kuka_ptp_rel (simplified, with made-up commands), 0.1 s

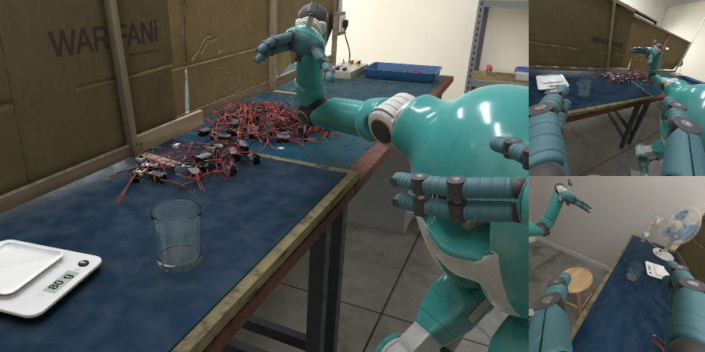R joints 14 78 88 131 128 -74 78, 331 -281 1122, 64 70 -31, 77 -57 29, 126, tips 0 -75 146, 12 74 147, -12 74 147. L joints 68 58 28 103 -49 89 -107, 450 231 1098, 4 -99 -10, -99 -6 16, 126, tips 0 75 145, 12 -74 147, -12 -74 147. Torso joints 298. Camera 850 547 1277, -44 -81 -38, -88 48 0

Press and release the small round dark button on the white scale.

R: PTP_REL {A1 0.14, A2 -0.12, A3 -0.66, A4 0.06, A5 -0.32, A6 0.00, A7 -0.34}
L: PTP_REL {A1 -0.33, A2 -0.16, A3 -0.27, A4 -0.27, A5 -0.07, A6 0.06, A7 -0.19}
SET_torso({t1 9.0})
